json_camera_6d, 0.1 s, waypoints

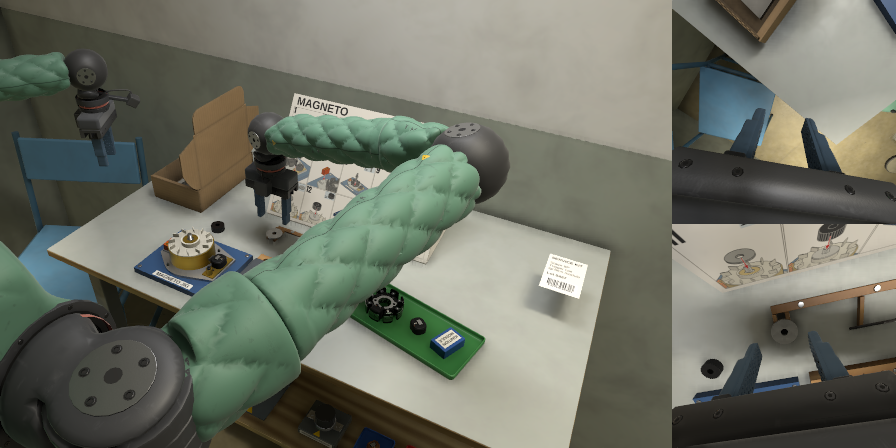R -144 -22 1297, -2 81 59, 89 28 -36, 56. L -541 -162 1325, -2 81 59, 1 59 -81, 44. Base. Camera 818, 2 -80 -59
{"right": {"position": [-0.144, -0.022, 1.297], "rotation": [0.453, -0.521, 0.724, 0.891, 0.282, -0.355], "gripper": 0.056}, "left": {"position": [-0.541, -0.162, 1.325], "rotation": [1.000, 0.013, 0.020, 0.008, 0.592, -0.806], "gripper": 0.044}, "base": [0.000, 0.000, 0.000]}

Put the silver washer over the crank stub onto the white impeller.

{"right": {"position": [-0.146, 0.005, 1.315], "rotation": [0.454, -0.520, 0.723, 0.891, 0.281, -0.357], "gripper": 0.056}, "left": {"position": [-0.541, -0.162, 1.325], "rotation": [1.000, 0.014, 0.027, 0.013, 0.594, -0.804], "gripper": 0.044}, "base": [0.000, 0.000, 0.000]}
